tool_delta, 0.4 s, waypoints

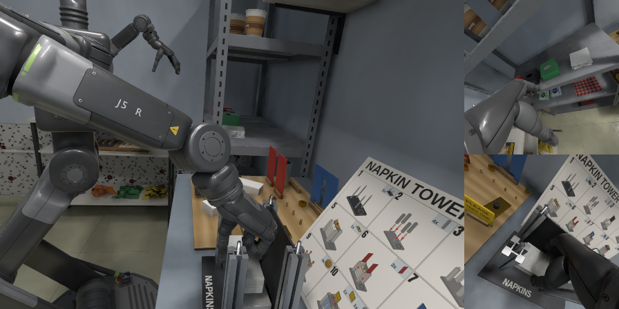R 48 303 367, -8 100 -1, 99 8 12, 31, tips 15 14 125, 15 77 125, 6 45 62, -10 43 56, -22 42 51. L -326 -2 1278, 0 100 0, -89 0 -46, 96, tips 15 12 123, 21 -106 124, 4 -106 125, -13 -107 122, -28 -104 102. Base. Camera 399, 3 30 95, 100 -9 0

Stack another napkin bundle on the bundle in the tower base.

R500502527500500500485t500505500i500495500m500500500r500499501l501500501 L500500500 B500500500
